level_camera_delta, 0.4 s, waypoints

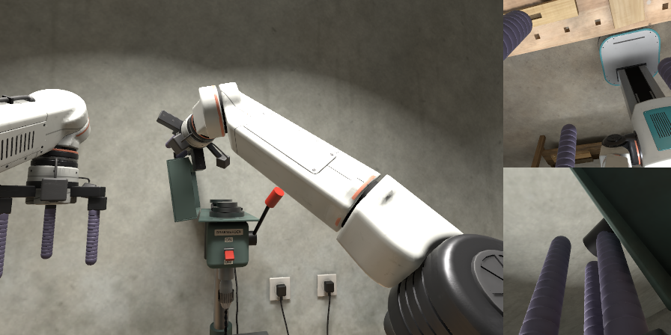R -188 -109 604, -56 13 82, 18 98 -3, 27. L -341 114 417, 0 100 0, 98 0 19, 116. Camera 1498, 0 -10 99, 100 0 0

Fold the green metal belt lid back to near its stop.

R484508497506499492512 L500500500500500500500
